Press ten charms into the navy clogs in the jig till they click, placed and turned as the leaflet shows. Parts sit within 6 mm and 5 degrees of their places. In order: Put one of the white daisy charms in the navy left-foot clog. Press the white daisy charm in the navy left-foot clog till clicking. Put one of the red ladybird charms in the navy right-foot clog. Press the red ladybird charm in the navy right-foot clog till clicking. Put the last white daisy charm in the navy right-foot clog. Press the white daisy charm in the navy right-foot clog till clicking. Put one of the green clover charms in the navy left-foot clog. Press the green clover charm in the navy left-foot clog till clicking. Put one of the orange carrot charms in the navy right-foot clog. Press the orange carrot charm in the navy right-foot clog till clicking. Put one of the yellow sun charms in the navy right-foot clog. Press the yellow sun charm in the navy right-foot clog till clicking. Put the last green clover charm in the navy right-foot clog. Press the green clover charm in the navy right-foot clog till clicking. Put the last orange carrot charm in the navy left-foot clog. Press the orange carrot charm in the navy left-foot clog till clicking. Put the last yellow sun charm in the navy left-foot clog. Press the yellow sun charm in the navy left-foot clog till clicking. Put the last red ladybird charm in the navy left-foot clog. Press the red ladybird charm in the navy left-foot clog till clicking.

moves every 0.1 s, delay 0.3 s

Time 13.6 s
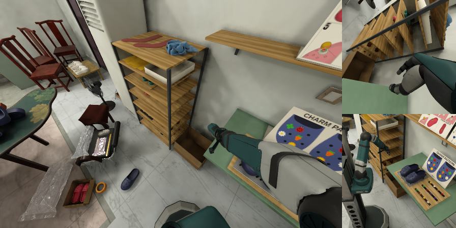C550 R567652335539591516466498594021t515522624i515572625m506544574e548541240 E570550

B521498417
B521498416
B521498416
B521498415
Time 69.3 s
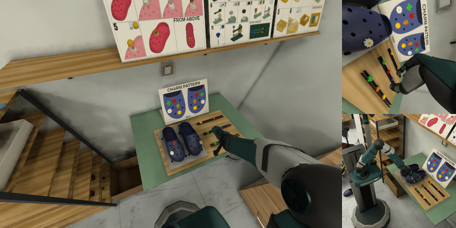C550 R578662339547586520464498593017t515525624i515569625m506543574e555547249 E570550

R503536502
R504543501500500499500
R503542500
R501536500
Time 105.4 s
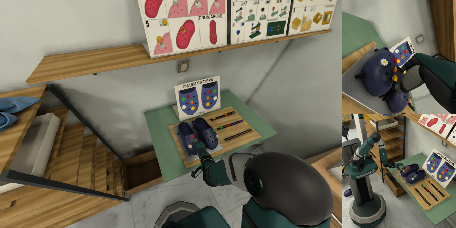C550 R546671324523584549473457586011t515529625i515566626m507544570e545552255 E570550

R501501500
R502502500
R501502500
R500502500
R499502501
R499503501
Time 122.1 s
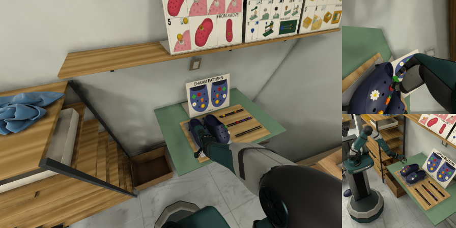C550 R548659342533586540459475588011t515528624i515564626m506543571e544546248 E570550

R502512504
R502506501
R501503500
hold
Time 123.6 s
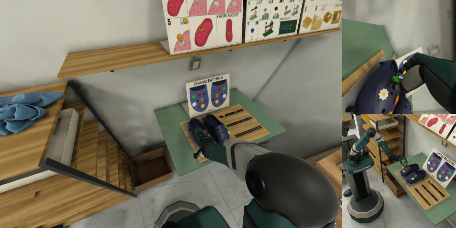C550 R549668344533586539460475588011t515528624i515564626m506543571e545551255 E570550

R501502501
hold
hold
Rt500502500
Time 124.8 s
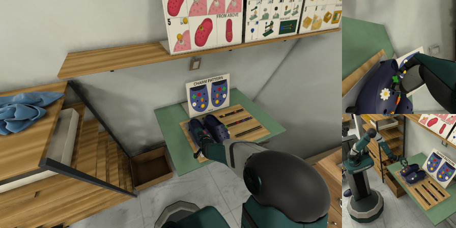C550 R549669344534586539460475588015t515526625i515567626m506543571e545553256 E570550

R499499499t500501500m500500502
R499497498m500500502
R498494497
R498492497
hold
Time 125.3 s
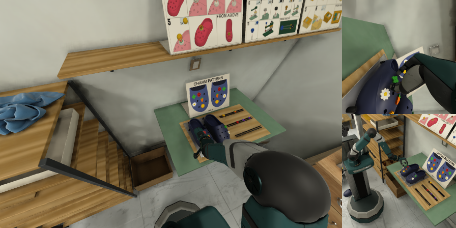C550 R549669344533586539460475588017t515525625i515570626m506543573e545552256 E570550

hold
R500500500500500500500
hold
hold
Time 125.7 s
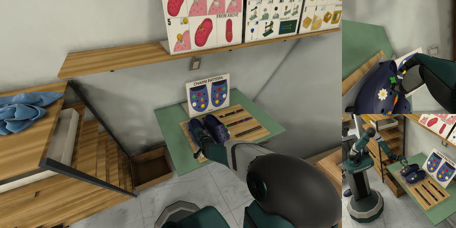C550 R549667343533586539460475588017t515525625i515570626m506543574e545551254 E570550

R504502490
R508504482500501499500
R507504486
R503503495
R501503500
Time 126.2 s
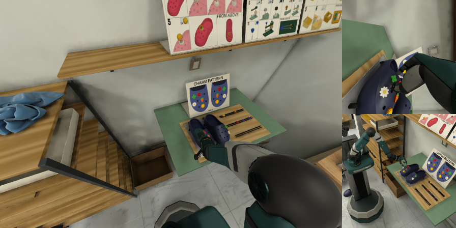C550 R550667341534586539460475588017t515525625i515570626m506543574e545550253 E570550

R502503501
R503508501
R504514500500501500500i500499500
R504514500i500499500
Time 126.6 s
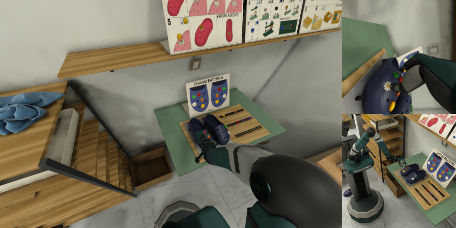C550 R551669338534585539461475589017t515525625i515570626m506543574e546550253 E570550

R503510501
R501500501i501497499
R500489502497499499500i501497500
R503479510497500499500
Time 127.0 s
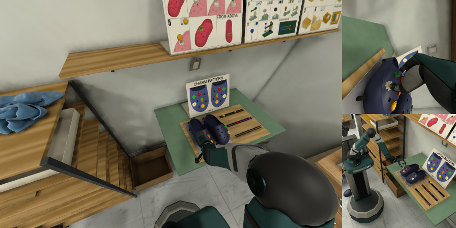C550 R551670339534584541461473588017t515525625i514571626m506543574e546552256 E570550

R509474519497501499500
R517479531496502498500i500500499
R523485541495502498500i500501500
R526491545495502498500i500501500
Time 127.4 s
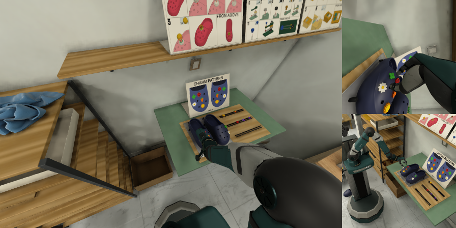C550 R552664341535585538461476589016t515525625i515568626m506543574e546549252 E570550

R527494546495502498500
R527496546495501498500
R528498546495501498500
R528501545496501498500
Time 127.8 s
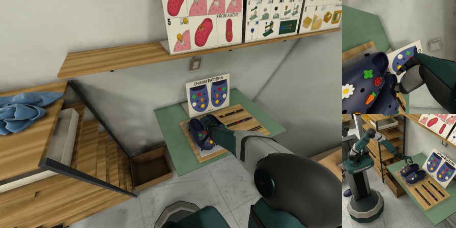C550 R562659358538587531463484591016t515525625i515569625m506543574e549551254 E570550

R527504545496501498500
R526506544496501498500
R524509541496500498500
R519512530498500499500
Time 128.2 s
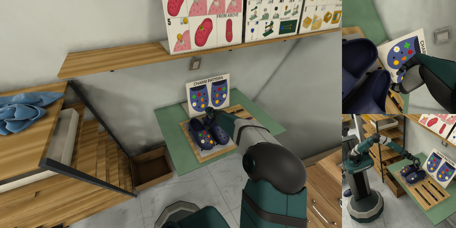C550 R573658377542588523464493593016t515525625i515569625m506543574e553563265 E570550

R512513519
R505508509500500500500
R502503503
hold
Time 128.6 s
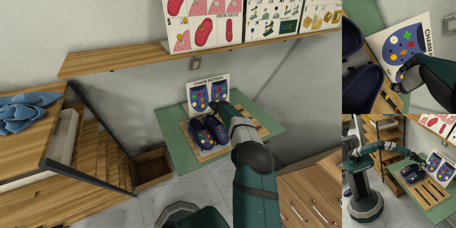C550 R582662392543589518465499594016t515525625i515569625m506543574e558582275 E570550

R500500500501500500500
hold
hold
hold
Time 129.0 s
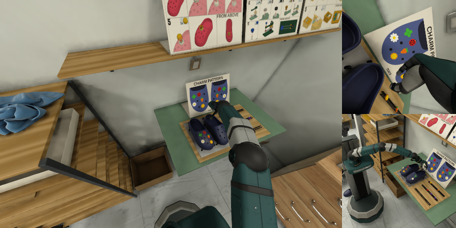C550 R583664394543588517465499594016t515525625i515569625m506543574e558587277 E570550

hold
B503500500
B512500500
B524500500
B537500500
B548500500
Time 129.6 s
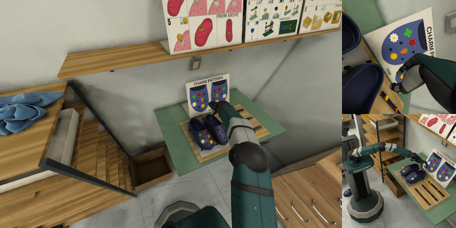C550 R584664394543588518465498594016t515525625i515569625m506543574e559587277 E570550

B557500500
B562500500
B564500500
B564500500
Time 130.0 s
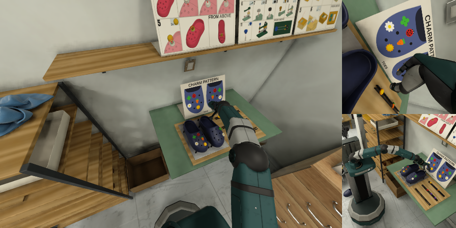C550 R584664394543588518465498594016t515525625i515569625m506543574e559587277 E570550

B561500500
B554500500
B545500500
B535500500
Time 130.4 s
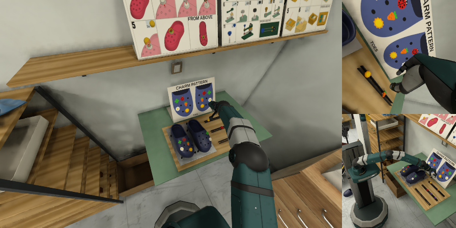C550 R583664394543588518465498594016t515525625i515569625m506543574e558587277 E570550

B523500500
hold
hold
hold
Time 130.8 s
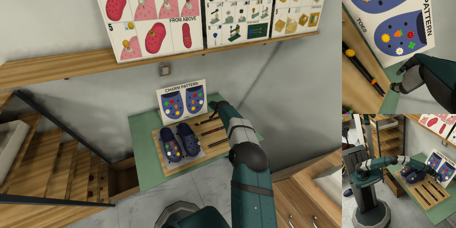C550 R583664394543588518465498594016t515525625i515569625m506543574e558587277 E570550

R500511499t500497500i500503500 B501500500
R501525500
R499536500
R498540499
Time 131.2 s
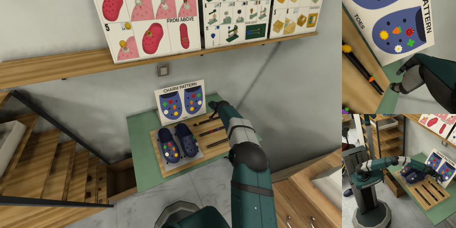C550 R584664394543588518465498594016t515525625i515569625m506543574e559587277 E570550

R498539498
R499533499
R499523500
R499514500
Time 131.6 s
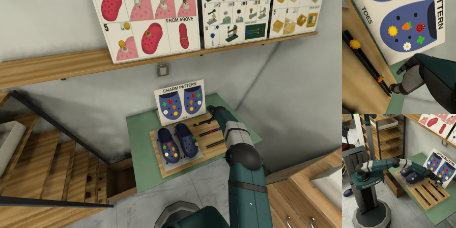C550 R583677394543588518465498594021t515522625i515572625m506543574e559594279 E570550

R500508500
R500504500
hold
R500500500
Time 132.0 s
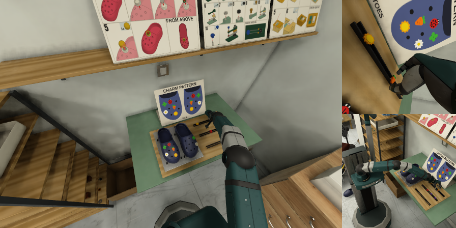C550 R583688394543588518465498594021t515522625i515572625m506543574e559601280 E570550

hold
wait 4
R499499499
hold
hold
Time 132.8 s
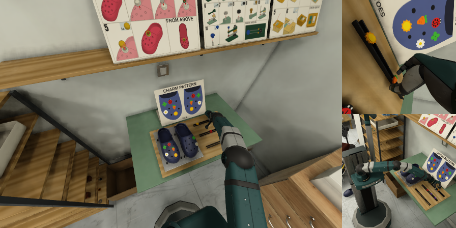C550 R583689394543588518465498594021t515522625i515572625m506543574e559602281 E570550

hold
R501501500
R502502501
hold
hold
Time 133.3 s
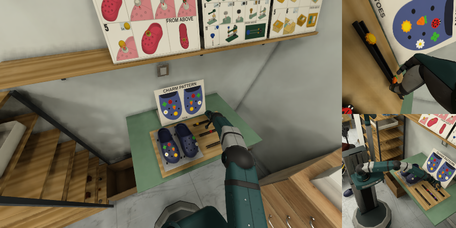C550 R582689393543588518465498594021t515522625i515572625m506543574e559602280 E570550

hold
Rt500506500i499495500
hold
Rt500506500i500495500
Rt500505500i500494500
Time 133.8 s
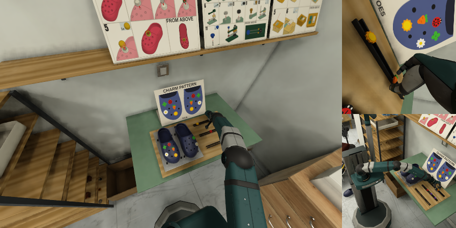C550 R583690394543588518465498594021t515522625i515572625m506543574e559603281 E570550

Rt500500499i500494500
Rt500499500i500494500
Rt501504499i501497499
Rm500500498
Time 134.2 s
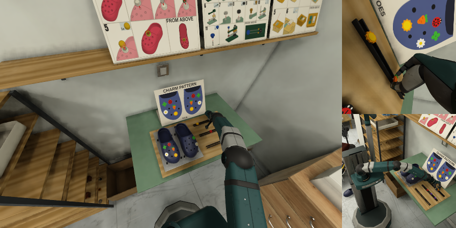C550 R583690394543588518465498594012t515528625i515566626m506543574e559603281 E570550

hold
R500497499t500504499m500500497
R500493499
R500488500
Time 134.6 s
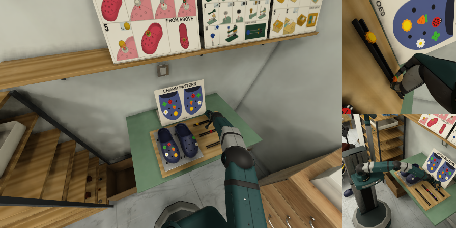C550 R583690394543588518465498594011t515527625i515564626m506543573e559603281 E570550

R499484499
R497481491501500500500
R494478481503500500500
R490478470505500500500
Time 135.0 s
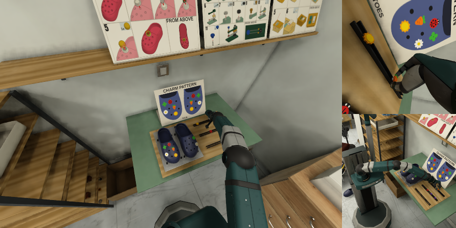C550 R583687394543588518465498594011t515528624i516565626m506543571e559601280 E570550

R487479462507500500500
R486481457507500500500
R487482455507500500500
R487484455508500500500
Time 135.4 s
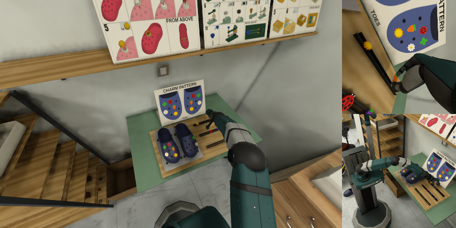C550 R580678387543587522465494593011t515528624i516565626m506543571e558584276 E570550

R486485455508500500500
R486486455507500500500
R486486455507500500500
R486487455508500500500
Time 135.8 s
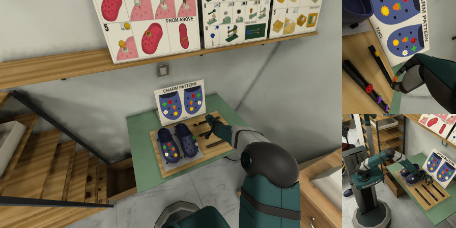C550 R574670368544584533465483592011t515528624i516565626m506543571e555565266 E570550

R487489457507500500500
R489492465505499500500
R492495475
R497498487501500500500
